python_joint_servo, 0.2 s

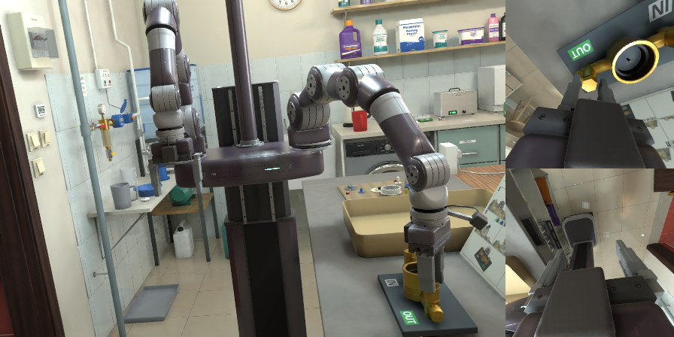R joints -7 0 19 131 0 31 7, 311 -160 1133, 0 0 -100, 0 -100 0, 94. L joints 21 62 19 53 0 46 -149, 548 378 953, 0 0 -100, -79 61 0, 36. Torso joints 849. Base. Camera 1439 121 1394, -98 -8 -20, -6 99 -11
right.servo_j([-0.114, -0.007, 0.331, 2.279, -0.002, 0.539, 0.115])
right.gripper.move(0.094)
left.servo_j([0.371, 1.076, 0.329, 0.932, 0.000, 0.803, -2.595])
left.gripper.move(0.036)
torso.move(0.849)
base.move(0.000, 0.000, 0.000)

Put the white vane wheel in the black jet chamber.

right.servo_j([-0.114, -0.009, 0.331, 2.280, -0.002, 0.539, 0.115])
left.servo_j([0.371, 1.028, 0.335, 0.964, 0.000, 0.811, -2.595])
